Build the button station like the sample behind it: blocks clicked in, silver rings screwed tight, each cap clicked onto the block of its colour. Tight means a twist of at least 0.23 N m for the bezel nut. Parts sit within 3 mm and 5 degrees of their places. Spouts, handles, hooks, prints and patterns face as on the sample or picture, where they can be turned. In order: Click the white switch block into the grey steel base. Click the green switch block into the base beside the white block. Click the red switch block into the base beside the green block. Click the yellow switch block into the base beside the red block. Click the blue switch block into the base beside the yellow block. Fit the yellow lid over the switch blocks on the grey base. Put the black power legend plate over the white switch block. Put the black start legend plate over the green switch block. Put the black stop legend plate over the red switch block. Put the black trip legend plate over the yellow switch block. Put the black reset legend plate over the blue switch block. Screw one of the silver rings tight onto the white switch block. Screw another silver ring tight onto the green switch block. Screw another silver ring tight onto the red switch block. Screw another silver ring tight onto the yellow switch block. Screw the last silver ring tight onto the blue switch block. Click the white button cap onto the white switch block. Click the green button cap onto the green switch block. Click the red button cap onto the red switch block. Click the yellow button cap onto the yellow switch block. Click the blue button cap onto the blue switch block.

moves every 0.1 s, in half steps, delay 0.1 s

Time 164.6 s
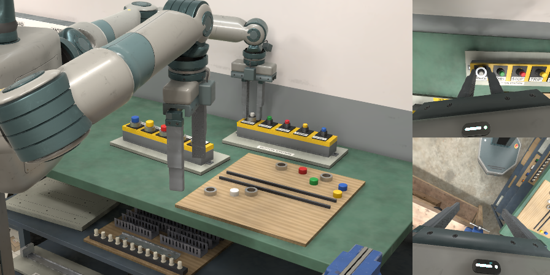C522 R493631524500600500525500597128e448578453 L535689744499600500592501461032e451614750

hold
hold
L496488500
L496470500
L499446494500496498500
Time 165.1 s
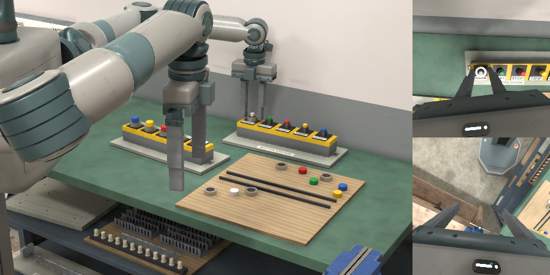C522 R493631524500600500525500597128e448578453 L535689744499600500591501460041e451614750

L501422484500486498500
L504420474500474498507
L507436465500462500500
L508462459500454500500
L510480455500450500500
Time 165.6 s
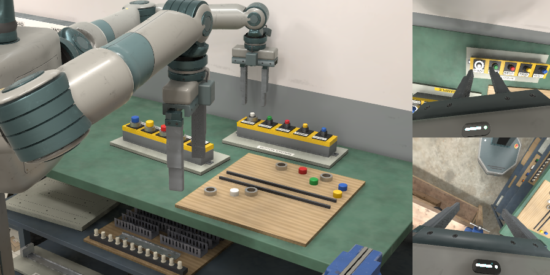C522 R493631524500600500525500597128e448578453 L537675740500600500597500474048e452614750

L510490453500450500500
L510494453500450500500
L508496453500450500500
L508498453500450500500
L510496453500450500500
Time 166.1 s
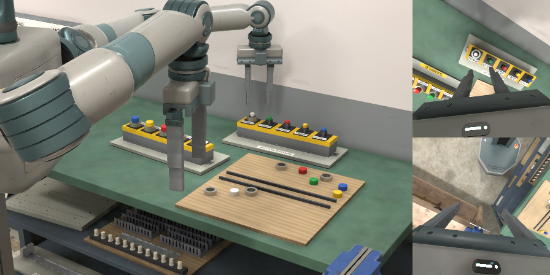C522 R493631524500600500525500597128e448578453 L539674732500600500600500507048e456618748

L510498453500450500500
L510498455500450500500
L510498455500450500500
L510496455500450500500
L508498453500450500500
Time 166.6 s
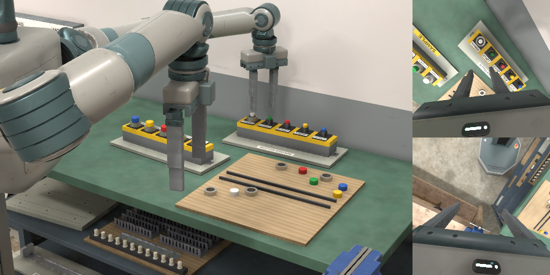C522 R493631524500600500525500597128e448578453 L542674721500600500589500545048e463625745

L508498453500450500500
L510498453500450500500
L510496453500450500500
L510498453500450500500e532516479
L510498453500450500500e528506482
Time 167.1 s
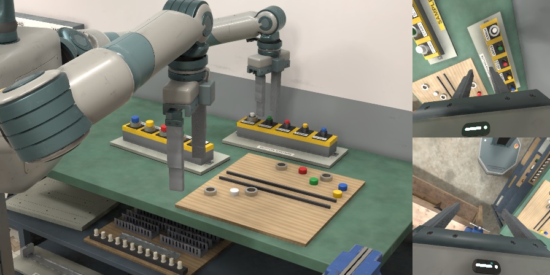C522 R493631524500600500525500597128e448578453 L544674713500600500570500571048e467629742

L508498455500450500500e530498483
L508496455500450500500e528502482
L508496453500450500500e530500481
L510496453500450500500e532502479
L510498453500450500500e530504479
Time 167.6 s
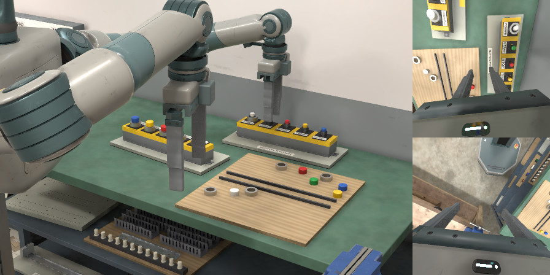C522 R493631524500600500525500597128e448577453 L547674702499600500537500593048e474629738

L510498453500450500500e528500481
L510498453500450498500e530502479
L510500455500450498500e528506479
L510506453500450500500e528510477
L510524455498450500500e526508478
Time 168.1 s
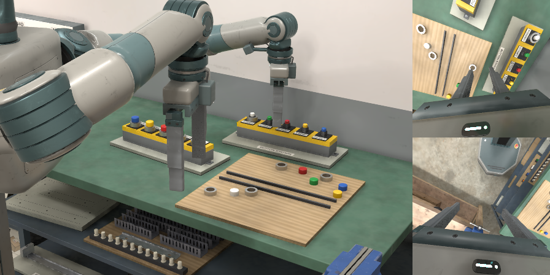C522 R493631524500600500525500597128e448578453 L549674694500600501505499600048e478629735

L508552455500452500500e520514482
L508580461500458500500
L505600470500470500500
L502598482500480500500
L499580490
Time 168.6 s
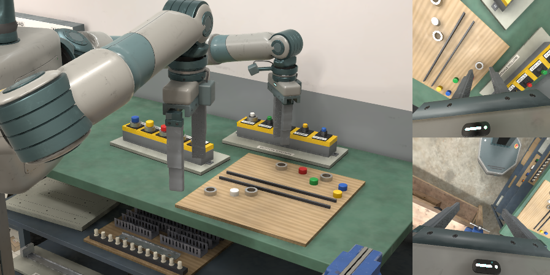C522 R493631524500600500525500597128e448578453 L552686685499600500473499596048e482633731

L498552496
hold
hold
hold
hold
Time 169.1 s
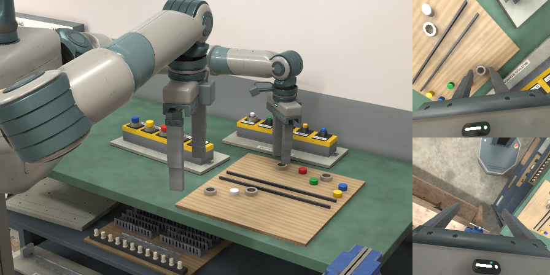C522 R493631524500600500525500597128e448578453 L552697684499600500469499595048e481637730

L500512498498500498500
L500526496
L500534496
L498528496
L498516498
hold
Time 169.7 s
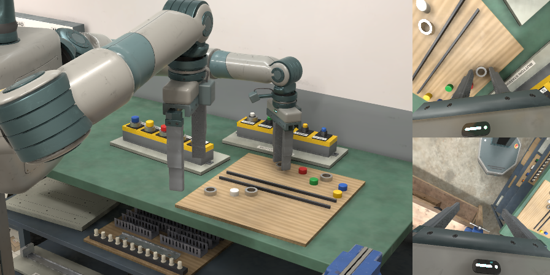C522 R493631524500600500525500597128e448578453 L552702684500600499469501595048e481639730

hold
L498498500500500500460
L498498500500500500460
L498498500500500500460
hold
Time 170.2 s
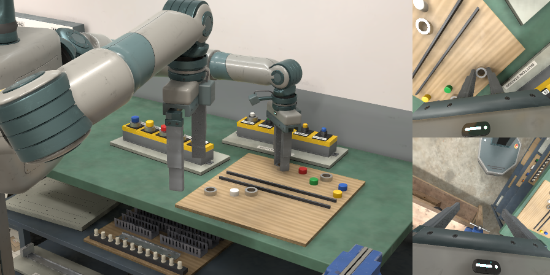C522 R493631524500600500525500597128e448578453 L552703684500600499469501595032e480639730

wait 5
L498500500
hold
hold
L498482500
L498460500
L498424500500498498500
L498396502500494500500
L497374508500486500500
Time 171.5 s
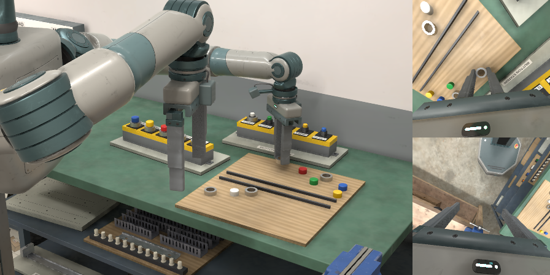C522 R493631524500600500525500597128e448578453 L553696684500600499468501595032e481637731

L495370516500478500500
L496392526502466500500e508460503
L493422531502458500500
L495456536500454500500
L492478537500452500500
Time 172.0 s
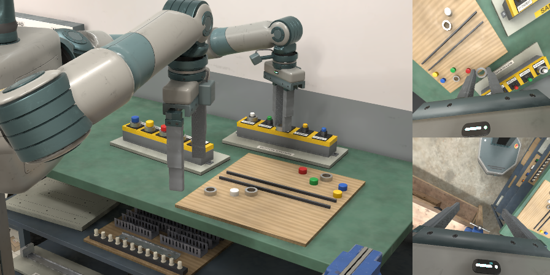C522 R493631524500600500525500597128e448578453 L552674689500600500449500586032e482629732

L495490536500452500500
L495496536500452500500
L495498536500452500500
L495498536500450500500
L495498536500450500500
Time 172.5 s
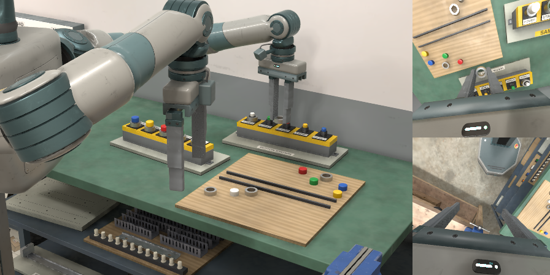C522 R493631524500600500525500597128e448578453 L551673697500600500423500564032e478627735

L495498536500452500500
L494498538502452500500
L494496538502452500500
L493496535500450500500
L493496535500452498500
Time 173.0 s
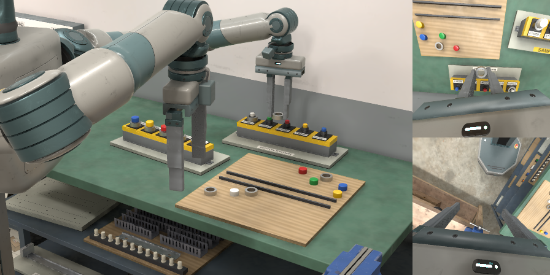C522 R493631524500600500525500597128e448578453 L551673705500600500406500533032e475626737

L493498535500452498500
L494498538500452500500
L495498536500450500500
L495496536500450500500
L495496536502452500500
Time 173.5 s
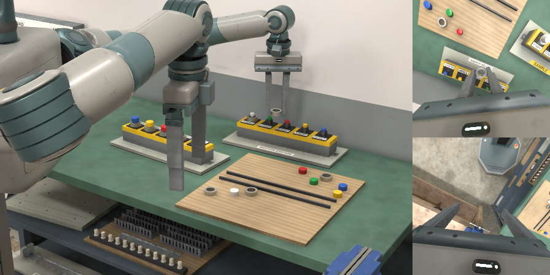C522 R493631524500600500525500597128e448578453 L550673712500600500400500498032e472625740

L494496538502452500500
L494498538500452500500
L493498535500452498500
L493498535500452498500
L493496535502452500500
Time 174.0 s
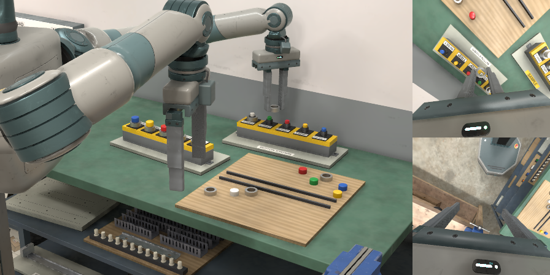C522 R493631524500600500525500597128e448578453 L549673720500600500407500463032e469624741

L495496536500450500500
L495496536500450500500
L494498538500450500500
L494498538502452500500
L494500538502452500500
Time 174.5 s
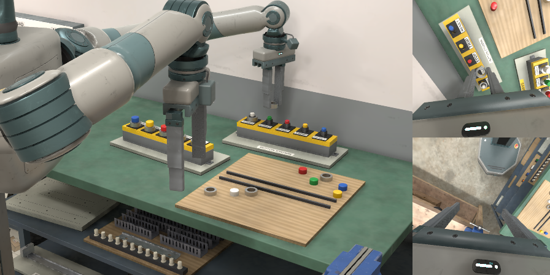C522 R493631524500600500525500597128e448578453 L549673728500600500426500433032e467623743

L493506535502452498500
L493522533500454498500
L493538530500460498500
L494546520500472500500e494500503
L497542510
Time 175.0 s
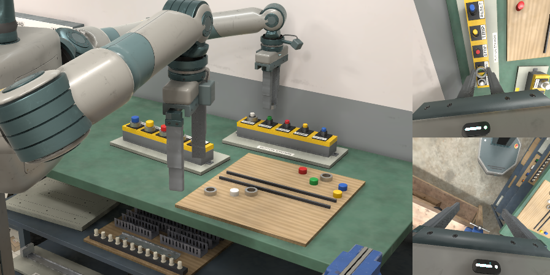C522 R493631524500600500525500597128e448578453 L548677735500600500451500413032e464622744

L498528504
L498512500
hold
hold
L496508498
L496520498498498500500
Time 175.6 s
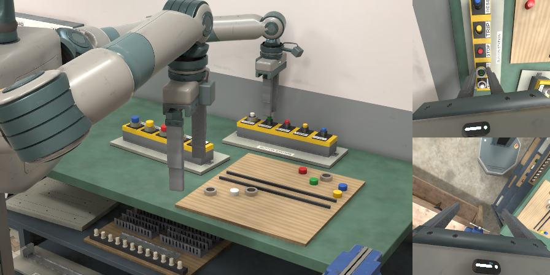C522 R493631524500600500525500597128e448578453 L548682736500600501455500411032e463622745

L498526498
L498524500
L498520498
L498516498
L498510498
